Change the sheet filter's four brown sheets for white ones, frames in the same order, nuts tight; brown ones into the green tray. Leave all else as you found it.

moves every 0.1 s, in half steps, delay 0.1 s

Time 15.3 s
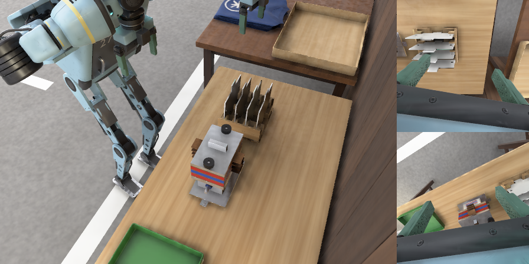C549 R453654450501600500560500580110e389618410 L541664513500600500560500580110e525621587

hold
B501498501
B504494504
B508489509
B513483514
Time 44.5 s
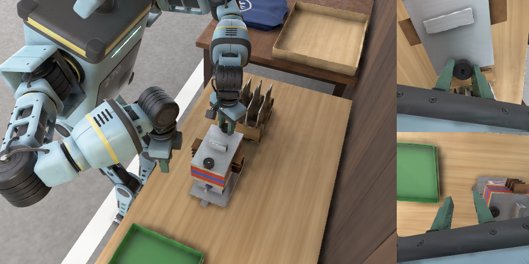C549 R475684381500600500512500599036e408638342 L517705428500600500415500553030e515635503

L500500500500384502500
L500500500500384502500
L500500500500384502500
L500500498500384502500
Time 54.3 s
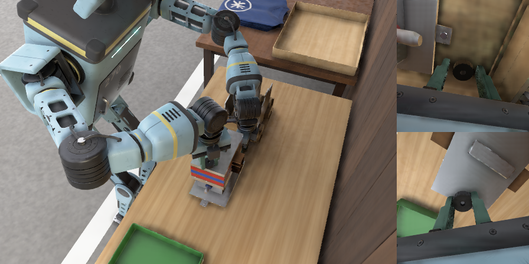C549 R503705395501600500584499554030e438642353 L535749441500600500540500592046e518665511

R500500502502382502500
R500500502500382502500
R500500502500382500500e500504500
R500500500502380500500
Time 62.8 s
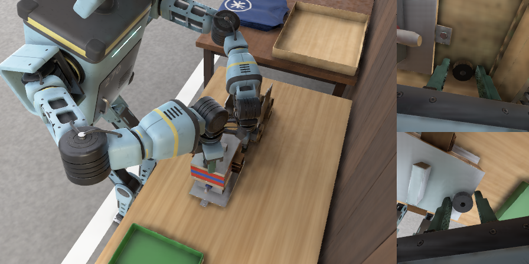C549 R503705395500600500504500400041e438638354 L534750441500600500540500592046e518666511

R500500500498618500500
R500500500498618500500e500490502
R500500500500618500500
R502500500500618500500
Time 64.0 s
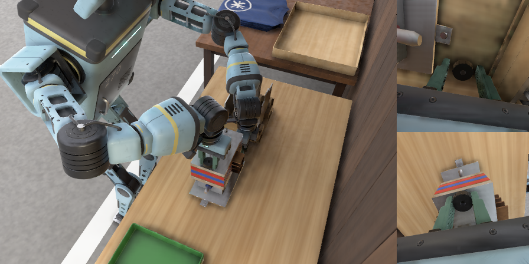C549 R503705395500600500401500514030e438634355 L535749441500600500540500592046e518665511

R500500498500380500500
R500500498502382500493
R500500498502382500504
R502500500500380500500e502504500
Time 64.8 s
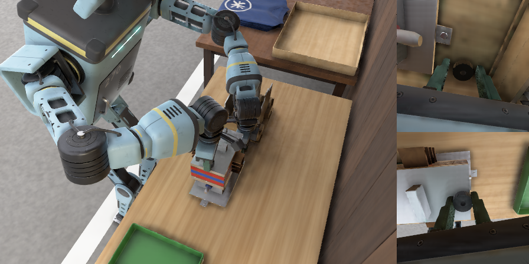C549 R503705395500600500497500400029e438638354 L534749441500600500540500592046e518665511

R502500500502386502500
R502500500502386500500
R502500500502388500500e502504500
R502500500502388500500
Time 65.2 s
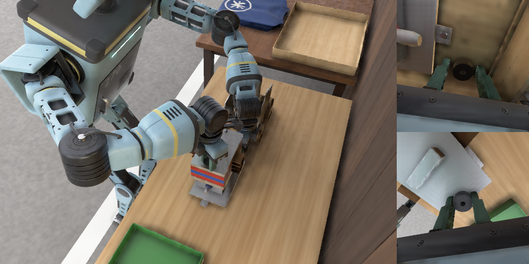C549 R503705395500600500573500432029e438639354 L534749441500600500540500592046e518665511

R502500500502386500500
R502500500502386500500
R500500500504386501500e502506500
R500500500504388503500
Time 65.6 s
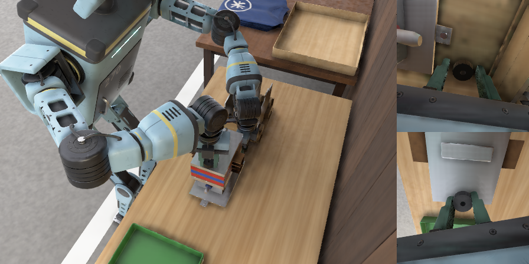C549 R503705395501600500599499511029e438641354 L535749441500600500540500592046e518665511

R500500500502388502500
R500500500502386502500e500500500
R500500500502386502500
R500500500500386502500
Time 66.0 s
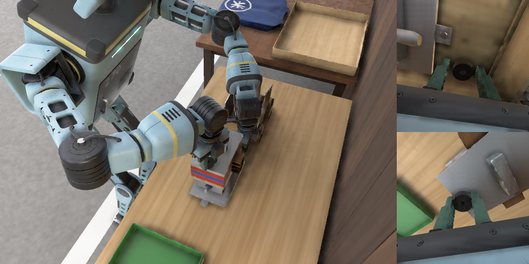C549 R503705395501600500548500588029e437641353 L535749441500600500540500592046e518665511

R500500500500388502500
R500500500500388502500
R500500500502386502500e500500500
R500500500502408502500
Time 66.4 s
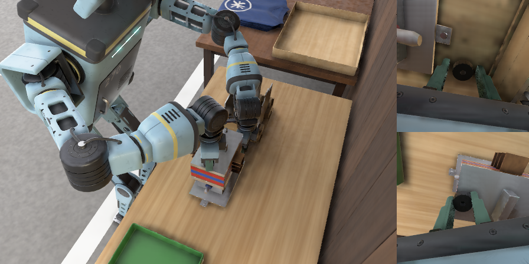C549 R503705395500600500476500597029e438643353 L535749441500600500540500592046e518665511

R500500500500452500500
hold
hold
R500502500500546500512
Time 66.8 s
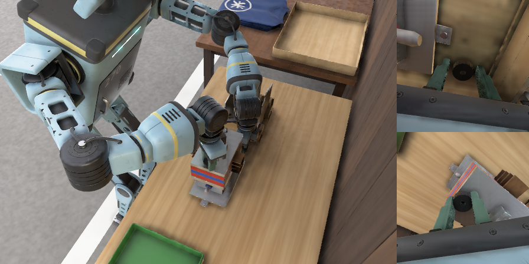C549 R503705395500600500456500590029e438643353 L535749441500600500540500592046e518665511

R500502500500594500500
R500500500500610500500e502492502
R500500500498610500500
R500500500498610500500
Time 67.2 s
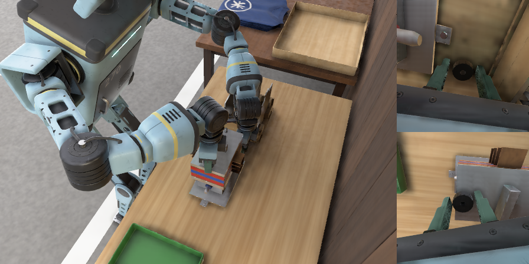C549 R503705395500600500530500595041e438642354 L535749441500600500540500592046e518665511

R500502500500610500500
R500498500500610500500e500492500
R500500500498610500500
R500500500498610500500
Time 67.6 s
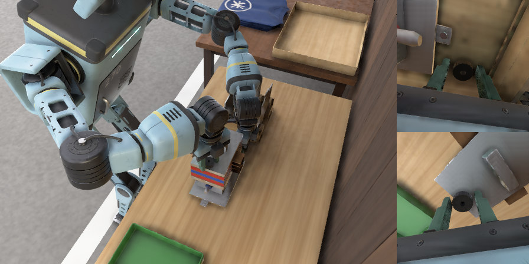C549 R503705395500600500591500542041e438641354 L534750441500600500540500592046e518666511

R500498500498610498500e496492499
R500500500500610500500
R500500500500610500500
R500502500498610500500e502490502
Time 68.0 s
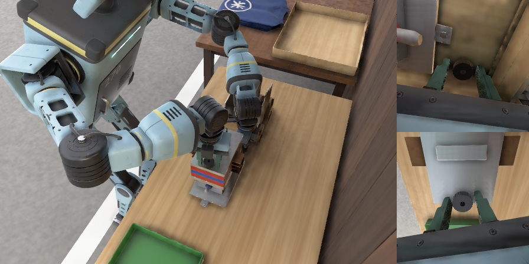C549 R503705395500600500592500462041e438640354 L535749441500600500540500592046e518665511

R500500500498610500500
R500498500500610500500
R500500500500610500500
R500500500498612500500
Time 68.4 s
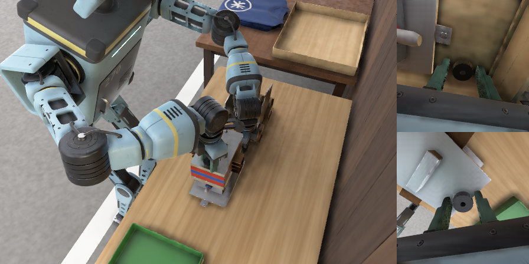C549 R503705395500600501534501406041e438639354 L535749441500600500540500592046e518665511

R500500500498612500500e500488502
R500500500498610500500
R500500500498610500500
R500500500498610500500
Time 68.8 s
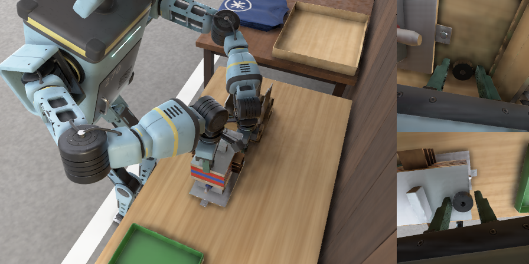C549 R503705395500600500453500412041e438637355 L535749441500600500540500592046e518665511

R500500500498610500500e500488502
R500500500500610500500
R500500502500610500500
R500498500498610500500e503488505
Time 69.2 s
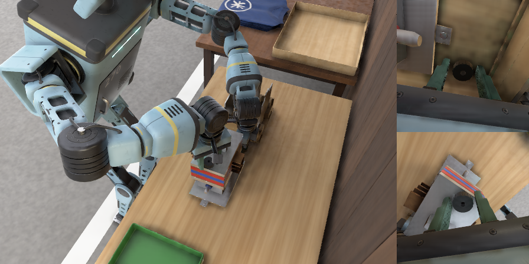C549 R503705395500600500403500476041e438635355 L535749441500600500540500592046e518665511

R500500500498610500500
R500500500498610500500
R500500500500594500483
R500500500500514500500e500492502
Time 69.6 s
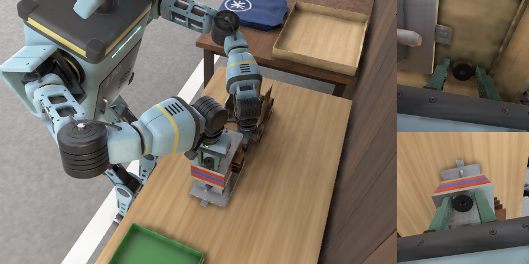C549 R503705395500600500414500551039e438634355 L535749441500600500540500592046e518665511

R500500500500430500500
R500500500502390500500
R500500500502380500500
R500500500500380500492
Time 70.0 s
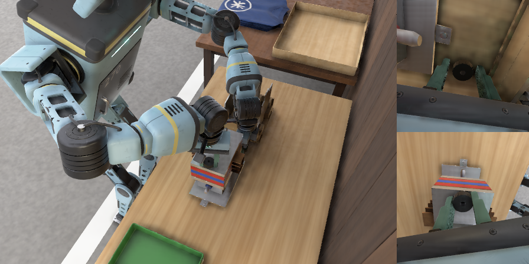C549 R503705395500600500401500485030e438635355 L535749441500600500540500592046e518665511

R500500500500382500500e498506498
R500500500502382500500
R500500500502380500500
R502500500502380500500
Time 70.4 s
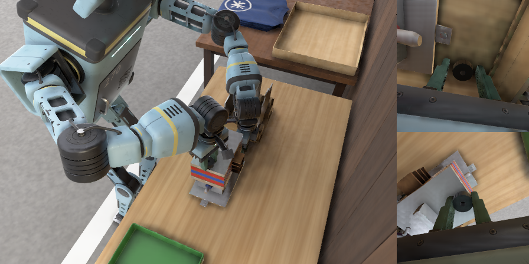C549 R503705395500600500450500414030e438637354 L535749441500600500540500592046e518665511

R502500500502382500500e502502500
R502500500502384500500
R502500500500386500500
R502500500502386500500
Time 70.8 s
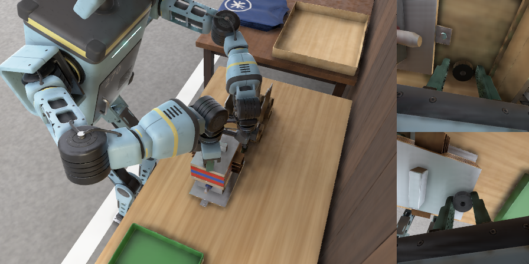C549 R503705395500600500534500406030e438638354 L535749441500600500540500592046e518665511

R502500500502386500500e500502500
R502500500502386500500
R502500500502388500500
R500500500502388500500
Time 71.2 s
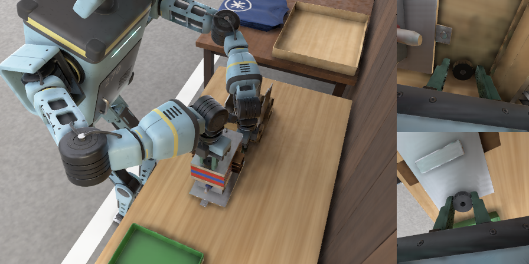C549 R503705395500600499597500474030e438640354 L535749441500600500540500592046e518665511

R500500500502386500504
R500500500502386502500e500502500
R500500500502386502500
R500500500502388502500
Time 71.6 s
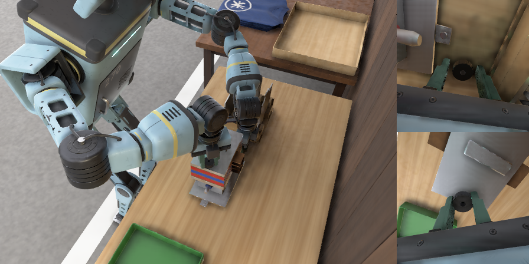C549 R503705395501600500588500547030e438641354 L535749441500600500540500592046e518665511

R500500500502388502500
R500500500502386502500e502502500
R500500500502386502500
R500500500500386500500
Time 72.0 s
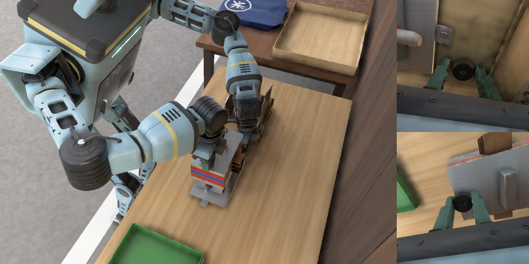C549 R503705395500600500523500597030e438642353 L534749441500600500540500592046e518666511

R500500500500386500500
R500500500500402500500e504498503
R500500500500444500500
hold
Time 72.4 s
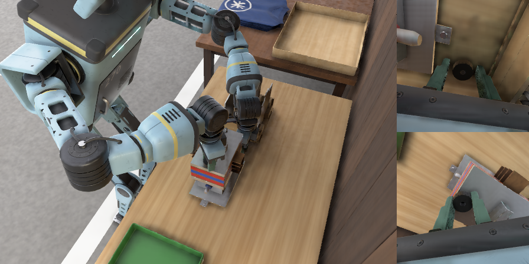C549 R503705395500600500458500591030e438643353 L535749441500600500540500592046e518665511

hold
hold
R500500500500548500511
R500500500500596500500
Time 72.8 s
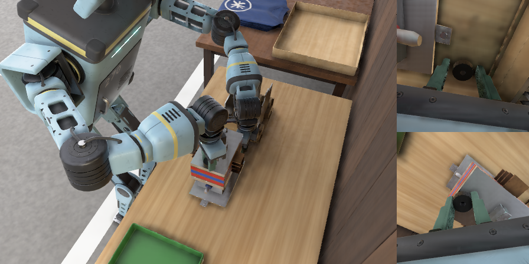C549 R503705395500600500480500598038e438643353 L535749441500600500540500592046e518665511

R500500500500614500500
R500500500500616500500e498492500
R500500500498616500500
R500498500498616500500
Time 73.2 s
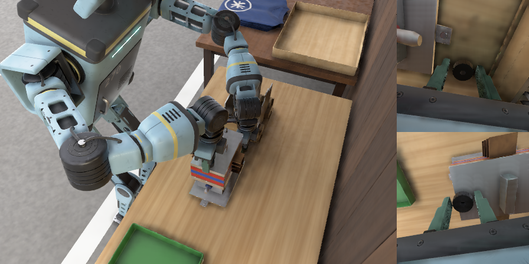C549 R503705395500600500553500585041e438642354 L535749441500600500540500592046e518665511

R500500500500616500500e498494500
R500500500500616500500
R500500500498614500500
R500500500498614500500e502490502
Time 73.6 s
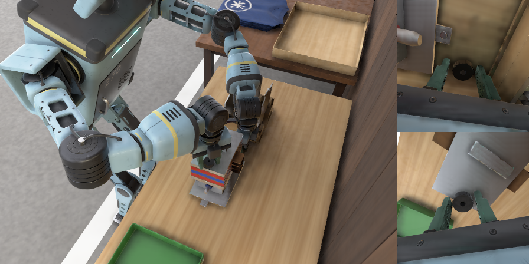C549 R503705395500600500599500514041e438641354 L535749441500600500540500592046e518665511

R500500500498616500500
R500500500498616500500
R500500500500616500500
R500500500500616498500e502492502
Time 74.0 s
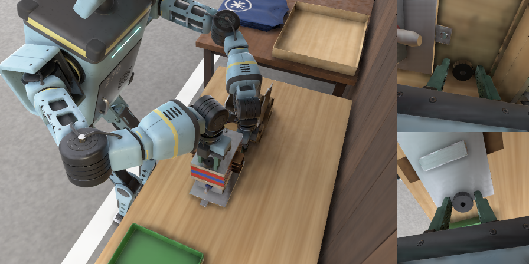C549 R503705395500600500574500433041e438640354 L535749441500600500540500592046e518665511

R500500500498616500500
R500498500498616500500
R500500500498616500500
R500500500498614500500e500488502
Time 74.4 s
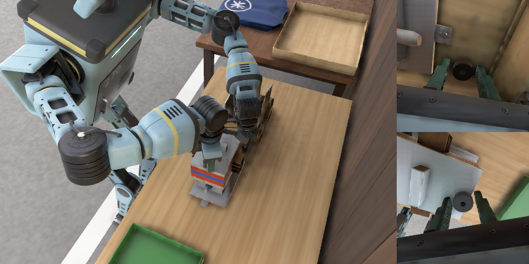C549 R503704395500600500496500400041e438638354 L535749441500600500540500592046e518665511

R500500500498614500500
R500500500498616500500
R500500500500616500500e500490502
R500500500500600500483
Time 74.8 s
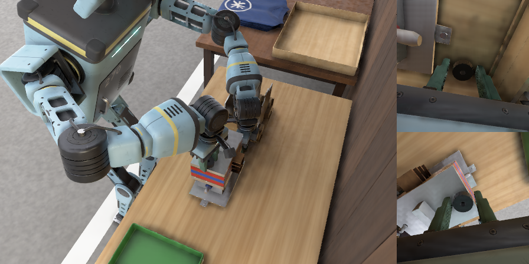C549 R503705395500600500421500439041e438636355 L535749441500600500540500592046e518665511

R500500500500518500500
R500500500500432500500
R500500500500392500500
R500500500502384500500e498506498
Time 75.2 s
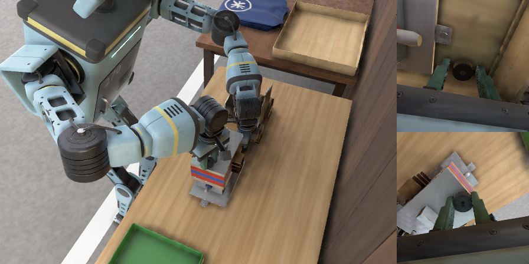C549 R503704395500600500440500420029e438637355 L535749441500600500540500592046e518665511

R500500500502384500493
R500500500502384500504
R500500500502384500500e498506498
R500500500502384500500
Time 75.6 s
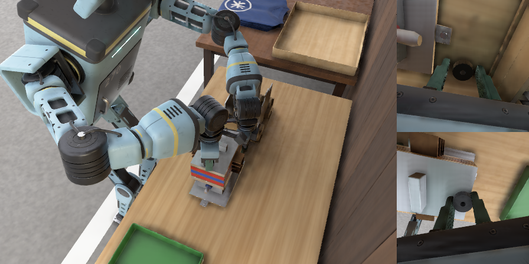C549 R503704395500600500523500403029e438638354 L535749441500600500540500592046e518665511

R500500500502384500500
R500500500502384500500e502506500
R500500500502384500500
R500500500502384502500
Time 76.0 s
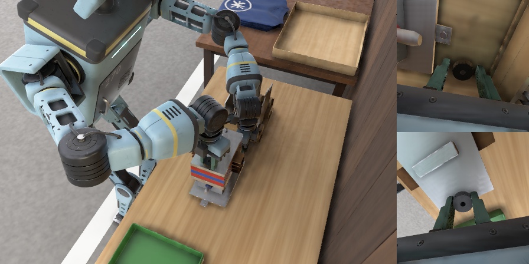C549 R503704395501600500590499456029e438640354 L535749441500600500540500592046e518665511

R500500500502384502500e502504500
R500500500502384502500
R500500500502386502500
R500500500502384500500
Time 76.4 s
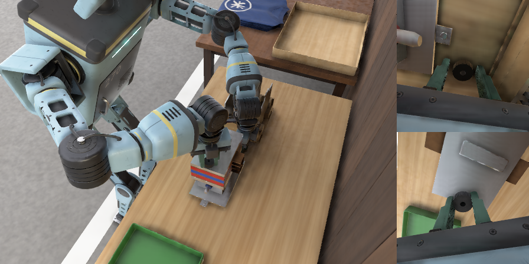C549 R503704395500600500592500540029e438641354 L535749441500600500540500592046e518666511

R500500500500384500500e500500500
R500498500500384500500
R500498500500384500500
R500498500502384500500
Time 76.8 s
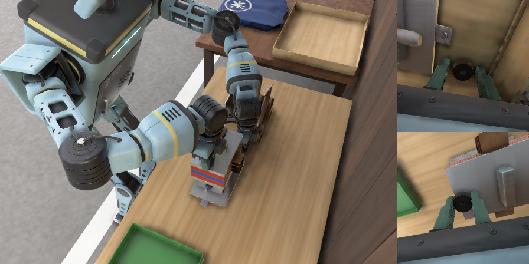C549 R503704395500600500518500598029e437642353 L535749441500600500540500592046e518666511

R500498500502384502500e504500503
R500498500500392502500
R502498500500434500500
R500500500500476500500
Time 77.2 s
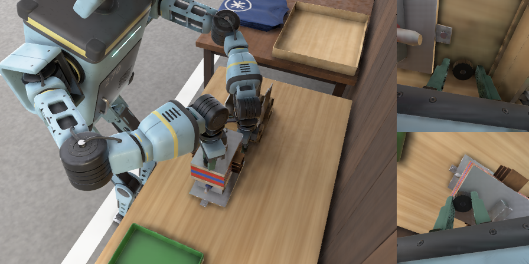C549 R503704395500600500458500591029e438643354 L535749441500600500540500592046e518665511

hold
hold
R500468498500504500500 L500460500
R500440490500510500500 L500420500
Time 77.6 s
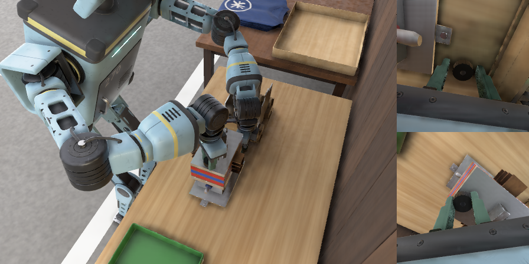C549 R503701395500600500457500590029e438642354 L534746441500600500540500592046e519664511

R500450459500542498500 L500390500
R499484428500574500500e469490483 L498382502e511428517
R501518410500592500500e467504481 L500374500
R501548410498592500500e471520482 L500374500
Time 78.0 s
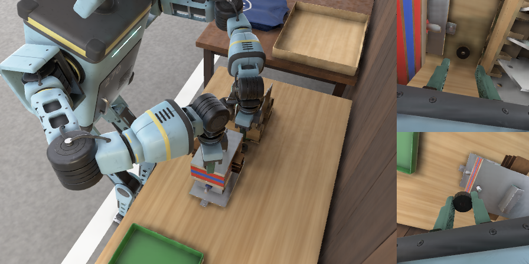C549 R503698379500600500513500599029e432639350 L535717441500600500540500592046e521648515

R500582433498570500500e481536486 L502372502
R500604459500542500500e493546492 L504380509
R500612482500520500500e502546498 L512402529
R499618494e509548504 L520432543495498505478
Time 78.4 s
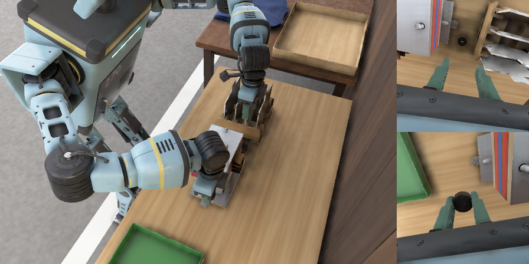C549 R503720371500600501540500591029e430648349 L536694445500600499540501592045e521635520

R500618500 L519458528471482522500
R502614502 L513470505444464541500
R500600502 L511476494431452555500
R500574500 L514470493428448560500
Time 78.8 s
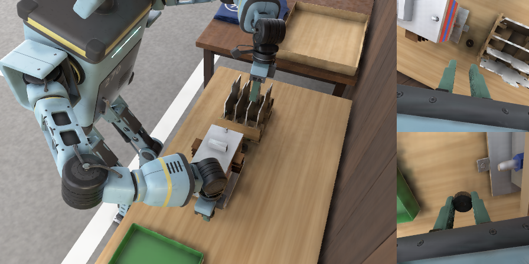C549 R503742371499600501540500592029e433660351 L539687447479591463513540591024e524642539

R500544500 L517468495431444565500e495582601
R500520500 L519468496434442570500e487582589
R500506500 L523466499438442573500
R498504500500500500517 L526470503443444576500
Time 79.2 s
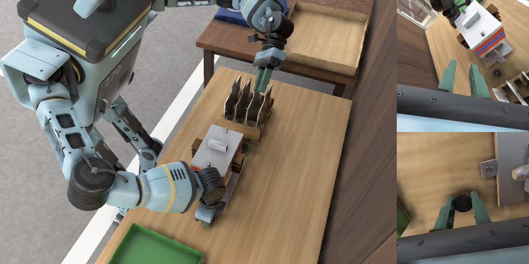C549 R503748371500600501540499592029e434663352 L543680446470546416450568554024e522660559

L529468508446444581500
L530474511450446583500
L532478515455450589500
L531482519456452591500
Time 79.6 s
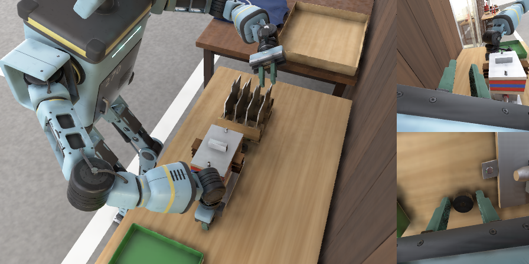C549 R503748371500600501540499592046e434663352 L550673448496499400405531504024e514677570

L531486519456456593500
L530492523460462592500
L530502525485464583500
L527510526509466571500e516426538
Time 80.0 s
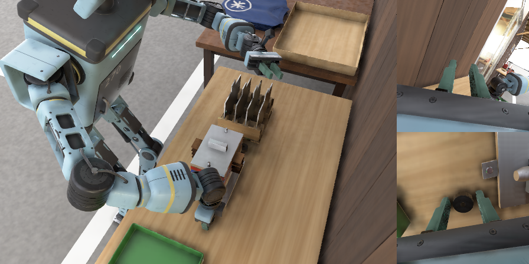C549 R503748371500600501540499592046e434663352 L556672453533486407410464474024e507688575

L524514530518464571500e526404530
L521522529518460577500e526418512
L516526530518454581500e526436493
L513528535518450581500
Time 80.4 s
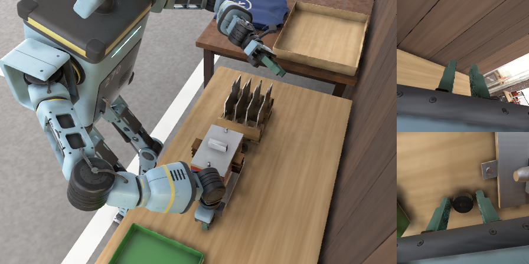C549 R503748371500600501540499592046e434663352 L561676461559529425463427443024e513670578

L508532540520446582500
L505538544525444583500
L500542547531444586500
L494542546533446587500
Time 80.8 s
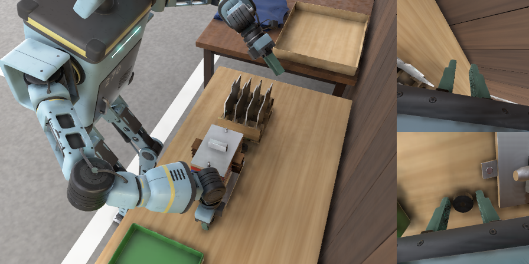C549 R503748371500600501540499592046e434663352 L562683470553571455527435429024e519662568

L489540532517460575500
L488540518497472563500
L489542514488478557500e498514498
L489540512485480554500
